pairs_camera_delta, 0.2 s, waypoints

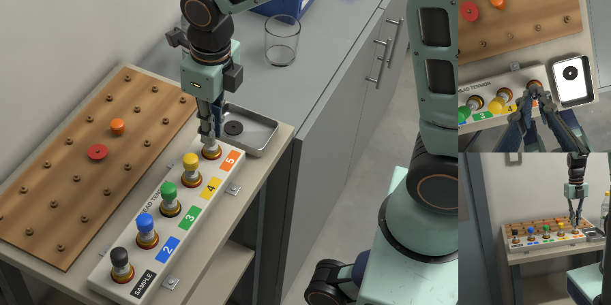R -31 -38 1186, -1 65 76, 47 -67 58, 12. Camera 961, 1 -65 -76

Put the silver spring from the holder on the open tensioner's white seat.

position x=+0 y=+8 z=+9 rotation rx=+0.0 ry=-0.1 rz=+0.0 grip=+13
